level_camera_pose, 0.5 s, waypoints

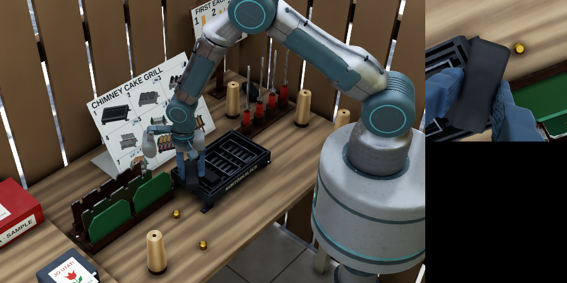R -86 1194 1257, -1 100 0, -99 -1 -12, 39. Base. Camera 1325, 0 65 76, 100 0 0
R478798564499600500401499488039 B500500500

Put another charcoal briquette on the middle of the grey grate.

R495800582500600500419500441029
